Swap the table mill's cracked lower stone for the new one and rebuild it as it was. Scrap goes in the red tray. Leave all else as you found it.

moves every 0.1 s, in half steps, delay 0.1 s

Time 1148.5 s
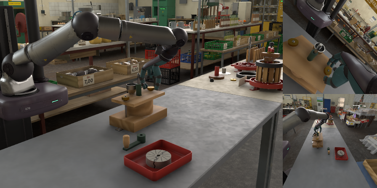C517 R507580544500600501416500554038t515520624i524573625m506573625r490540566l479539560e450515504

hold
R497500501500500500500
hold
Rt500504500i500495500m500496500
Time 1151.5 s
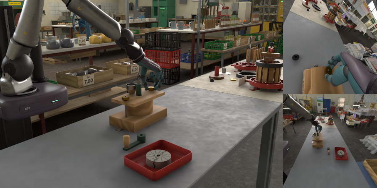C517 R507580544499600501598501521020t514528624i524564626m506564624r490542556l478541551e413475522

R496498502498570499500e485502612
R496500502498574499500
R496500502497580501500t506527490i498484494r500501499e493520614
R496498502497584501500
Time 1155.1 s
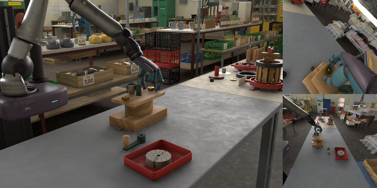C517 R507581544499600501596501473038t515520624i524574625m506573625r490540566l479540559e409476548

R498496499499428497500e514494394
R498496499500430500500e516502391
R498496499500426500500e520510388
R500496500500422500500
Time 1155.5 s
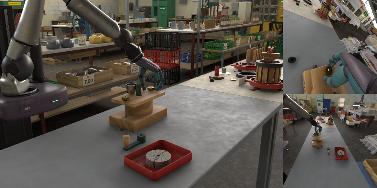C517 R507581544499600499598501517038t515520624i523574625m506573625r490540566l478539560e411474530

R500496500503418499500e528532379
R500494500503410499500
R499496502504392500500
R497496501503372499500
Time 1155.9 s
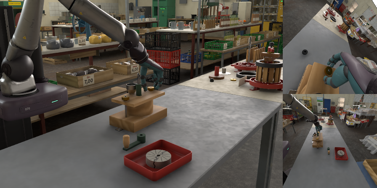C517 R507581544499600499577501564038t515520624i523574625m506573625r490540566l478539560e416479510

R498496499503362499500
R498496496503358499500
R498498496502356501500e605606488
R497500498501356503500
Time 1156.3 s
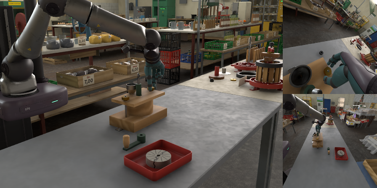C517 R508580545501600500505500600038t515520624i523574625m506573625r490540566l478539560e429494493

R497502498499356502500
R497502498498364503500
R497500498498388503500
R496500500498418503500
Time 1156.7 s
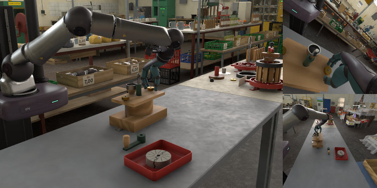C517 R508580544501600501428500569038t515520624i523574625m506573625r490540566l478539560e446511499

R494498499498454503500
hold
R497498498497494501500
R497500501
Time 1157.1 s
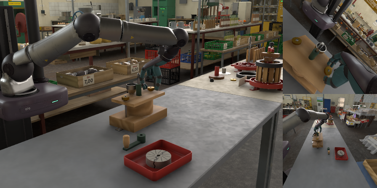C517 R507580544500600500412500547038t515520624i523574625m506573625r490540566l478539560e451516506

hold
Rt500504500i500495500m500495500
hold
Rt500504500i500495500m500495500
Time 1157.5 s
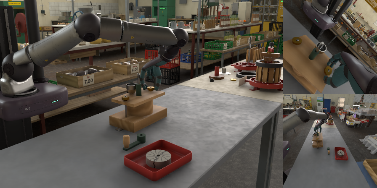C517 R507581544500600500411500547033t515522624i523571626m506571625r490540566l478539560e452516507

Rt500503500i500495500m500495500
Rt500503500i500495500m500495500
Rt500501500i500495500m500495500
Rt500499500m500498500
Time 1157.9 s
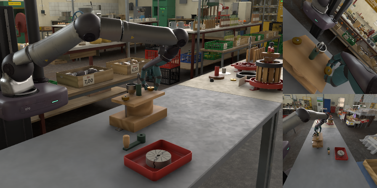C517 R507581544500600500412500547025t515525624i523565626m506564626r490540566l478539560e452516507

Rt500508499i500496499m500497499l501501499
Rt501519495i499492497m500493496r500500497l501500497
Rt503529490i498487495m500488494l501500497
R498498499500508500500r500500497l501500497
R496498500500528500500t503527490i498485495m499487494r500500497l501500497
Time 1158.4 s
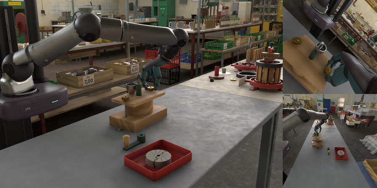C517 R508581544500600500412500547021t515527624i524564625m506563625r490540563l479539557e452516507

R496498500501556498500
R496498500501592498500r500500497l500500498
R496496500501620498500m500487495r500501497l500500498
R496496500500638500500
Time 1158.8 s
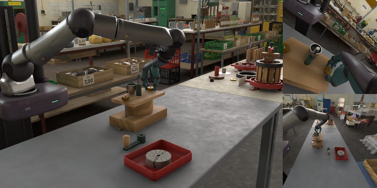C517 R508581544500600499436501577021t515527624i524563625m506563624r490540560l479539554e447512501

R497496501502642501500t504527490r500501498l500501498
R497498501503644499500
R497498501501644498500
R496498500501644498500t504528490i497487496r500501499l500501499
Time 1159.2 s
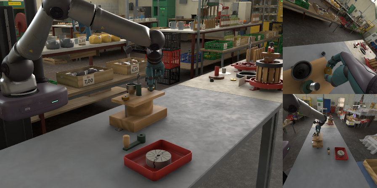C517 R507581544499600500516501599021t515527624i524562625m507563625r490541558l479540552e431497493

R496498500501638498500
R496498500501620498500
R496500500498602499500t506528490r499501499l500501499
R496500500498590499500
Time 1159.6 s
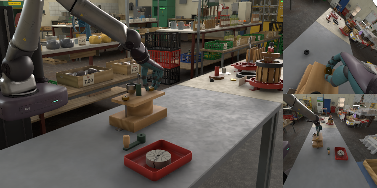C517 R507581545499600500582501557021t514527624i523562625m507563625r490542557l478541551e417481506

R496498500498582499500e474470626
R496498500501576498500
R495498501500570500500e483492615
R495498501498570499500e484502614
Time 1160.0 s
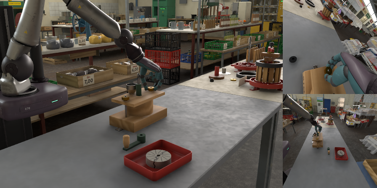C517 R507581544499600501599501511021t515527624i523563625m507563625r490543556l478542551e412474527

R496500502497574501500
R496500502498580499500e492520616
R496498502498584499500
R497498501497594501500
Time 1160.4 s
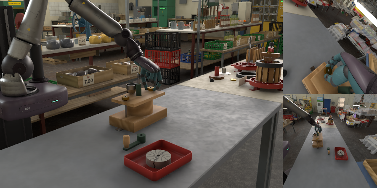C517 R507581544499600501594501466021t515528624i523563626m507564625r490543556l478542551e409476546

R497498501497614501500
R497498501497630501500
R496498502497640501500
R496498502497642501500
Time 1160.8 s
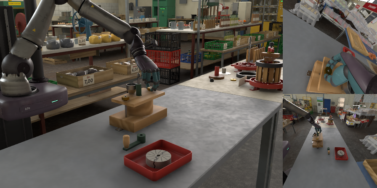C517 R507581544500600501550501414021t516527624i523563626m507563625r490543556l478542551e412484565

R498498503497644501500
R499498502499644502500
R499498502501644503500
R496498502501630503500
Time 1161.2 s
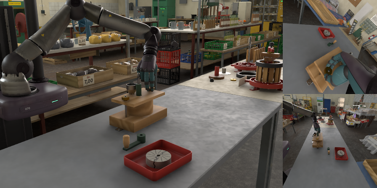C517 R508581544501600500465500406020t516528624i523563626m507564625r490543556l478542551e427500574

R496498502501606503500
R496498502501574503500
R497498501502540501500
Rt503525492i498487496m499487495
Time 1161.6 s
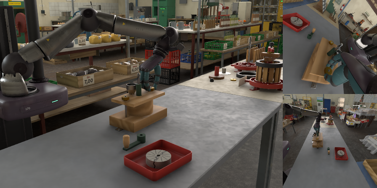C517 R507581544500600500418500443020t516528624i523563626m507564625r490543556l478542551e441512568

R497498501500504500500t502519494i499490496m499490496
hold
hold
R497498501i498490497
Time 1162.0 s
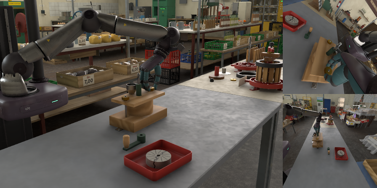C517 R507581544500600500416499446021t516528624i524564625m506564625r490543556l478542551e443513567

Rt501511498i499494499m500494498
R497496501t500501500i500499500m500499500
R497496501501488498500t500498500i500502500m500502500
R497496501501466498500t500497500i500504500m500504500
R497498501501436498500t500493499i500508499m500509499r500499502l500499501
R497498501500400500500t499493500i500508500r500499504l500499504
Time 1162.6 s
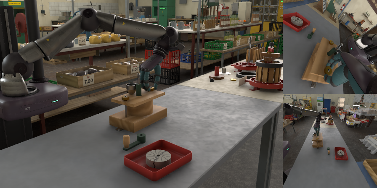C517 R508581544500600501423500436028t516525624i524567626m506567626r490542556l478542551e441512568

R497498501498376499500t499496500i499505500m500505500l501497504
R496496500498362499500t499500500m500501500r500499506l501499505
R497496498498358499500
R497498498498356499500t500501500r500499505l500500503
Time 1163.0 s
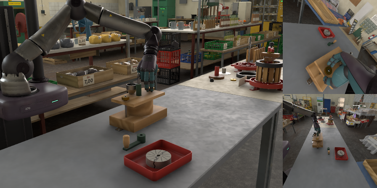C517 R508580544500600501486501401039t515520624i523573625m506574625r490541562l478539556e428500574

R497500501498356499500r500500502
R496500502498356499500r500500502l500500502
R496498502499366497500l501500501
R496498500501384498500l501500501
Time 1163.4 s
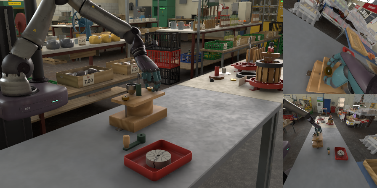C517 R508581544499600500567501426038t515520624i523573625m506574625r490540566l478539559e413484565

R497498501501400498500
R498498499501410498500
R498496499501420498500e506480392
R498496496501426498500e511488392
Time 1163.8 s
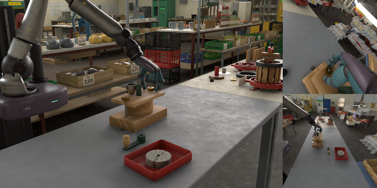C517 R507581545499600500598501479038t515520624i523573625m506574625r490540566l479539559e410476547

R499496497501430498500e515496393
R499498497501430498500e519504386
R499496497501426498500e521514382
R498498499503420499500
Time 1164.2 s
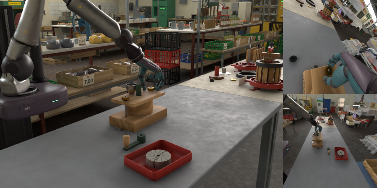C517 R507581544499600499598501522038t515520624i523573625m506574625r490540566l479539559e412474528

R498496499503418499500
R498496499503404499500e540552377
R498496499503384499500
R500496500504368500500
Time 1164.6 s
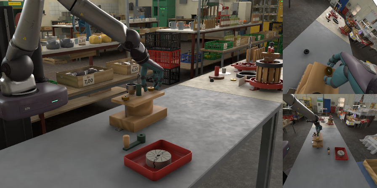C517 R507581545500600498572501569038t515520624i523573625m506573625r490540566l479539559e417480507

R499496497504360500500
R498498496502358501500
R496500495502356501500
R497500498499358502500
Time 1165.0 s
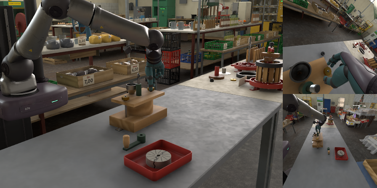C517 R508580545501600500496500600038t515520624i523573625m506573625r490540566l479539559e431496493

R497502498499358502500
R497500498499374502500
R495500497498398503500
R495500497498432503500
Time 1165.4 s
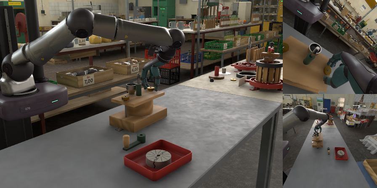C517 R508581545501600501424500565038t515520624i523573625m506573625r490540566l479539559e447512500

hold
hold
hold
hold
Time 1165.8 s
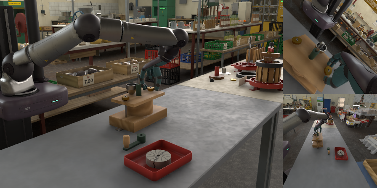C517 R507581544500600501412500547038t515520624i523573625m506573625r490540566l479539559e452516506

R497498501i500499500
Rt500504500i500495500m500496500
hold
Rt500504500i500495500m500496500
Rt500503500i500495500m500496500
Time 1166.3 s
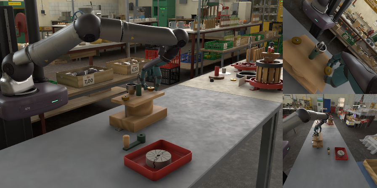C517 R507581544500600500412500547031t515524624i523569625m506570625r490540566l479539559e452516506

Rt500503500i500495500m500496500
Rt500503500i500495500m500496500
Rt500501500i500500499m500496500
Rt500499500i500501499m500496500
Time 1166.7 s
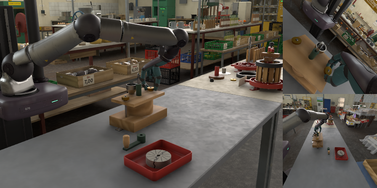C517 R507581544500600500412500547025t515526624i524565626m506566625r490540566l479539559e452516506

Rt500506499i500495499m500498499
Rt501516496i499489498m500495497r500500497l500500498
Rt501516496m500494497l501500497
Rt501518495i498490497m500492497r500500497
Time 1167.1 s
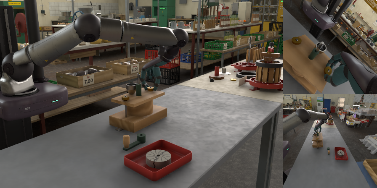C517 R507581544500600500412500547022t515527624i524564625m506564625r490540565l479539558e452516506

R498498499500514500500t501518495i498489497r500500497l501501498
R498498499500536500500t502519495m500491497r500500497l501500498
R498498499498572499500i498488497r500500497l500500498
R497498501499606497500t503520494i498487496r500500497l500500498
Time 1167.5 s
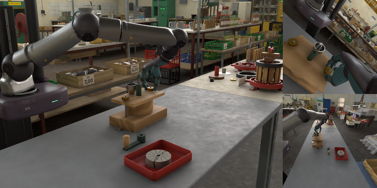C517 R507581544500600500419500558021t515528624i524564626m506564625r490540561l479540555e451516505

R497498501501628498500l500500498
R497498501501640498500t503523492i497486495m499490496r500501497l500501498e405410448
R497498501502642501500t503526491i497485495m499489495l500501498
R497498501501644498500t504527490m500488495
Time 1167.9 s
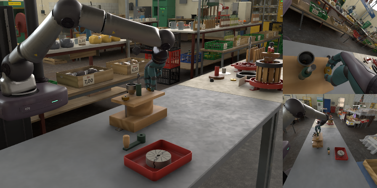C517 R508581544500600499482501598021t515528624i524563625m506563625r490541558l479540552e439504494

R497498501501642498500t503519494i498489497m500493498r500501499l500501499
R496500500501642498500t504522492i497488496m500492497
R496500500501630498500t504525491i497487495m500490496r500501499
R496500500499612497500t505528490i497485495m500489495r500501499
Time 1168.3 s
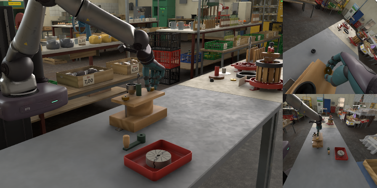C517 R508581544499600500564501577021t514528624i524563625m506563625r490542557l478541551e422486498

R496500500498594499500
R496500500498584499500r499501499
R497500501500578500500t506527490e477476624
R496500502500572500500e481486619
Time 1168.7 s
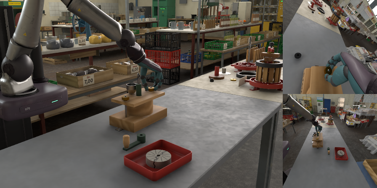C517 R508581544499600500596501529020t514528624i524563626m506563625r490543556l478542551e414476519

R496500502498570499500e483496615
R496500502497570501500
R496500502497574501500e489514617
R496500502497580501500
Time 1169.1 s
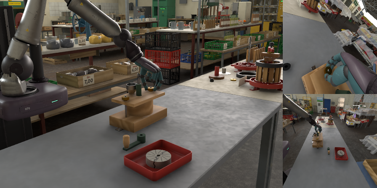C517 R507581544500600501599501485020t515528624i524564626m506563625r489543556l478542551e410475539

R496498502496586500500
R498498503497602501500
R499498502497620501500
R499498502497634501500i497483494m500489496
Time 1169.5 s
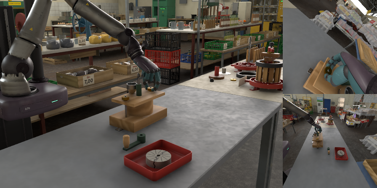C517 R507581544500600502575501434020t516528624i524564626m506563625r489543556l478542551e410479558

R498498503496640502500
R498498503496642502500
R498500503498644503500
R499500502499644502500
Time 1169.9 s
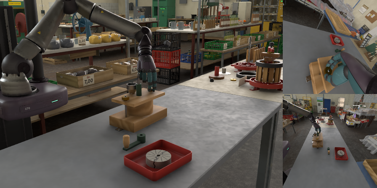C517 R507581544501600500500500400020t515528624i524563626m506563625r489543556l478542551e420493574

R499500502501640503500
R499498502501620503500
R499498502501594503500
R499498502501558503500
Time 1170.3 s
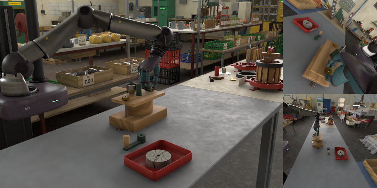C517 R507581544501600500428500431020t514528624i524563626m506564625r489543556l478542551e437509571

R497498501501528503500
R497498501502510501500
hold
Rt508527490
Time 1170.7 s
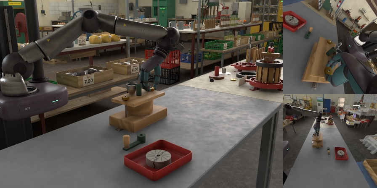C517 R507581544500600500416500446020t514528624i524563626m506564625r489543556l478542551e443513567

Rt507523492i497486495m500490496
Rt503510498i499494499m500496499
R499498502500496500500t499499500i500501500m500501500
R499496502500478500500t499497500i500503500m500503500
